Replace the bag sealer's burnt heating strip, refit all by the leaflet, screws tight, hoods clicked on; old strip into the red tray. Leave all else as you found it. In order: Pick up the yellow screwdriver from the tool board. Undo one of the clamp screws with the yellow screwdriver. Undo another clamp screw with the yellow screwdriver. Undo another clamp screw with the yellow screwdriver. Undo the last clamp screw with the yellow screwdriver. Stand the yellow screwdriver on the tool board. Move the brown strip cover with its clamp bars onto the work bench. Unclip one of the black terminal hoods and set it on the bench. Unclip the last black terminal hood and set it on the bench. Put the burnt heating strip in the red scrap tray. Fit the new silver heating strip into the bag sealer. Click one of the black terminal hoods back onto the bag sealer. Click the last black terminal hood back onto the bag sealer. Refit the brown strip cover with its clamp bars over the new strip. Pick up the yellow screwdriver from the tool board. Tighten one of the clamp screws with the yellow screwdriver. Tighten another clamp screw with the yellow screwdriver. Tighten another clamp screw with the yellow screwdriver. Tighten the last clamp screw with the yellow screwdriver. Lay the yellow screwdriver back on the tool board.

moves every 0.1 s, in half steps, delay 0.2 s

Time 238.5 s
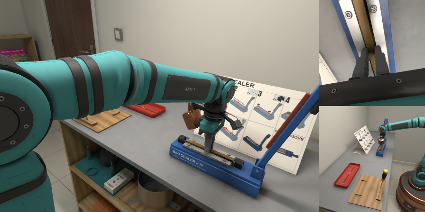C524 R544608395499600500439499421013

R499504498
hold
hold
hold
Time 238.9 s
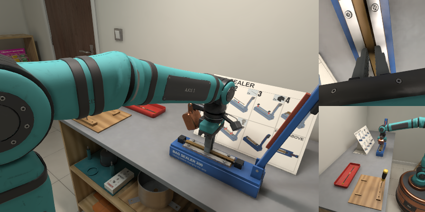C524 R544609395499600500439500421013

R497500500500500500525
hold
hold
hold
